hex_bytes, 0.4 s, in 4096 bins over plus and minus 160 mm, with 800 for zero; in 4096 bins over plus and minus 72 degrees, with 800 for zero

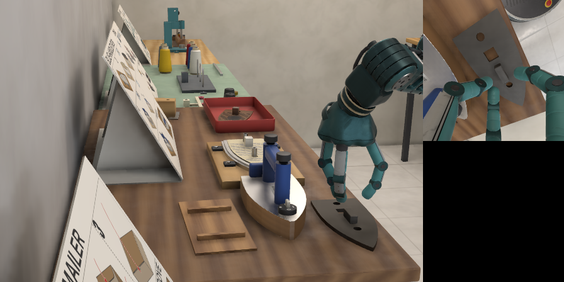R 228 393 987, 0 100 0, 60 0 -80, 26, tips 0 -11 152, 37 21 152, -9 5 152. Base. Camera 452, 0 29 96, 100 0 0

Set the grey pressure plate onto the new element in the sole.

80380380D800800800D918008278067E57F87FF81B7F4801800800800
